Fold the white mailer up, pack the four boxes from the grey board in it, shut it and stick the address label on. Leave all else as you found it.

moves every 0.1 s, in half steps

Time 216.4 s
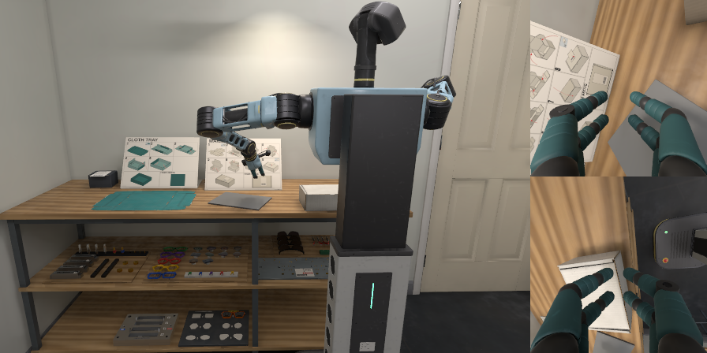C514 R605582601498598521489520403012t519486631i519514631m481514631r481486631e671489581 L492586644521568570526566429029t518522631i519477631m481478631r481522631e456518540

L375502513529490528500i500499500
L375504513529490528500
L378502514529490528500
L376502515529490528500
L378502517528490527500
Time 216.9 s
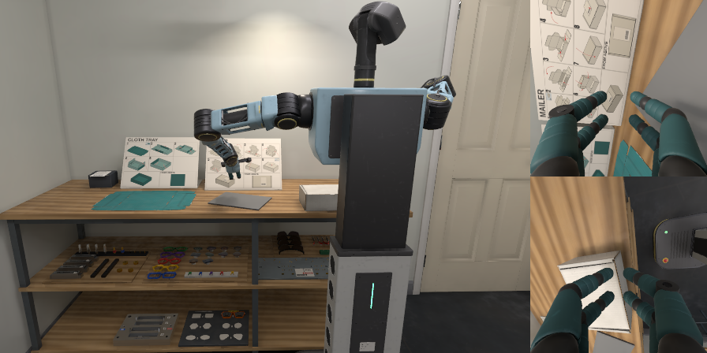C514 R605582601498598521489520403012t519486631i519514631m481514631r481486631e671489581 L463586648503553585514584447030t518523631i519477631m481477631r481523631e454520534

L378502517528490527500
L384502515528490527500
L416504505519492518500
hold
L488500497
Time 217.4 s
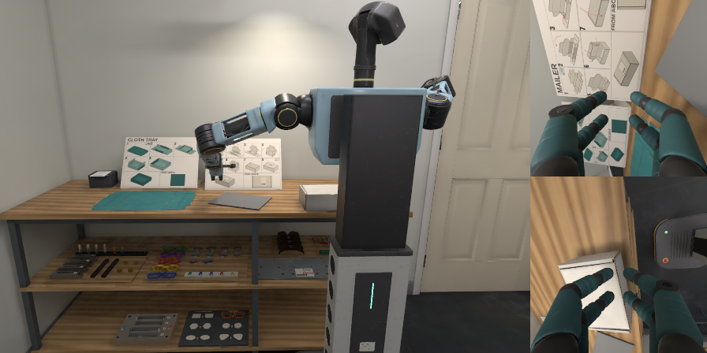C514 R604582601498598521489521403012t519486631i519514631m481514631r481486631e671489581 L444587650492541591504591459030t518523631i519477631m481477631r481523631e457531531

hold
R503500498 L502498499501498502500
hold
hold
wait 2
R503498498 L505496496
